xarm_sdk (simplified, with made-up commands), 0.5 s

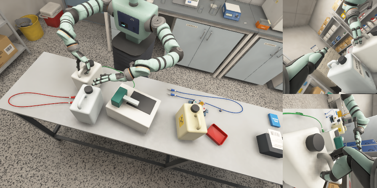R 642 22 188, 45 5 -89, -11 99 1, 35, tips 13 16 104, 20 63 105, 5 64 105. L 668 230 228, 33 -32 -89, -67 59 -46, 25, tips 47 -87 62, 23 -121 81, 4 -129 86. Base. Camera 989 527 853, -50 -18 -85, -48 87 11
right.set_servo_cartesian([641.6, 22.0, 188.2, 179.6, 27.0, -174.1])
right.set_gripper_position(373)
right.move_thumb(12.8, 15.5, 104.4)
right.move_index(19.8, 63.3, 105.5)
right.move_middle(5.3, 63.7, 104.8)
left.set_servo_cartesian([667.7, 229.8, 228.0, -152.8, -1.1, -132.1])
left.set_gripper_position(263)
left.move_thumb(46.7, -87.3, 62.3)
left.move_index(22.8, -120.7, 81.0)
left.move_middle(3.8, -128.9, 85.9)
base.move(0.0, 0.0, 0.0)

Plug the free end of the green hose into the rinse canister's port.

right.set_servo_cartesian([641.6, 22.0, 188.3, 179.6, 27.0, -174.1])
right.set_gripper_position(202)
right.move_thumb(12.9, 22.8, 104.5)
right.move_index(19.8, 53.0, 105.5)
right.move_middle(5.3, 54.0, 105.5)
left.set_servo_cartesian([667.7, 229.7, 228.1, -152.8, -1.1, -132.2])
left.set_gripper_position(266)
left.move_thumb(46.0, -87.2, 62.2)
left.move_index(22.7, -120.8, 80.9)
left.move_middle(3.2, -128.7, 85.2)
base.move(-0.1, 0.0, 0.0)
